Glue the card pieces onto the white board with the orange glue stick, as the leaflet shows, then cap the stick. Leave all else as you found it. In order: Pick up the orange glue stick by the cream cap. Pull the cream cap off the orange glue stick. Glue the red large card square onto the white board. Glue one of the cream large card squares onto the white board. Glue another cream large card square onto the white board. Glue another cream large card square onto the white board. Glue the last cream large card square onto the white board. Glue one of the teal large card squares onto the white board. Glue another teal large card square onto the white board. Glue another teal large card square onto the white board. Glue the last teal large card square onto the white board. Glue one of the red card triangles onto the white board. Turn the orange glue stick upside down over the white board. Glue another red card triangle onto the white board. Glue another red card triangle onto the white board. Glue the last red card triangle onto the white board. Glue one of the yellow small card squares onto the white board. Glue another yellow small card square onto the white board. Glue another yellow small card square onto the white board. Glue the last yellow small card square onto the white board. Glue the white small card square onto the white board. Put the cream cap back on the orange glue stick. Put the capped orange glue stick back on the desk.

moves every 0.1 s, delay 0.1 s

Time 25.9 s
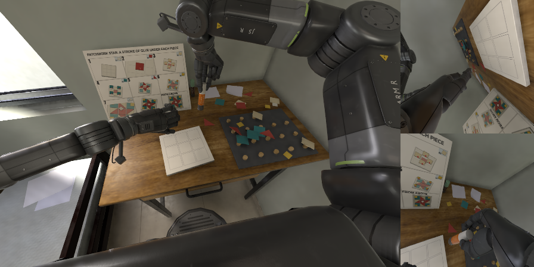C552 R497567355492597477542524587015t515530624i524561625m506560625r490543556l478542551e564522323 L464586342503531595401491506000t564404579i523420605m505416611r487422606l468431591e372568260 E490552

R447492488496493504500 L524498504
R452492490497493504500 L531498505
R461493492497494504500 L530499505
R478494494 L521499502
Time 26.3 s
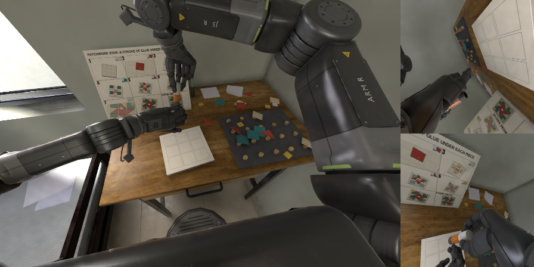C552 R478565351490595471534530589015t515530624i524561625m506560625r490543556l478542551e551522323 L472586344503531595401491506000t564404579i523420605m505416611r487422606l468431591e377571268 E490552

Rt501512497i499494498m500494497
R501498498
hold
hold
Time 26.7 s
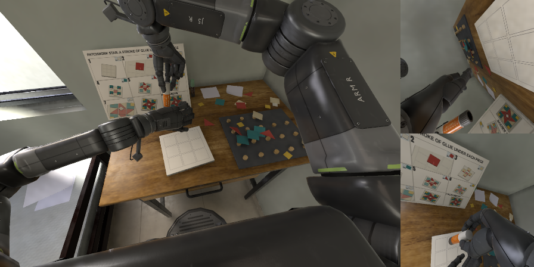C552 R472563350489595469530533590016t515529624i524561625m506560625r490543556l478542551e546522322 L477586345503531595401491506000t564404579i523420605m505416611r487422606l468431591e380573272 E490552

hold
L501500500
R503500500 L502500500
R504500500 L503500499
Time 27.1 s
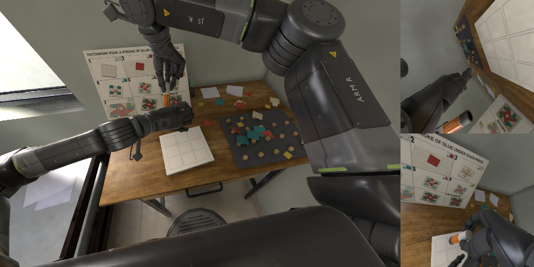C552 R472563350489595469531532590016t515529624i524561625m506560624r490543556l478542551e546522323 L477586345503531595401491506000t564404579i523420605m505416611r487422606l468431591e381573272 E490552

L503499499
hold
hold
hold
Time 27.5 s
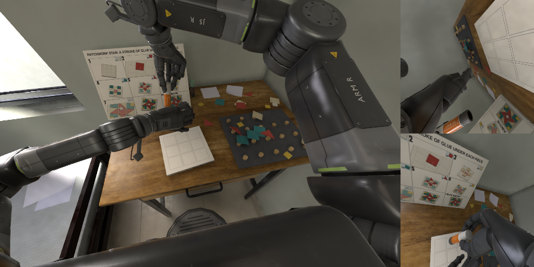C552 R472564350489595469531532590016t515529624i524561625m506560624r490543556l478542551e546522323 L477586345503531595401491506000t564404579i523420605m505416611r487422606l468431591e381573272 E490552

L494501508502500500500
L488503517504500500500
L486503519
L489502515
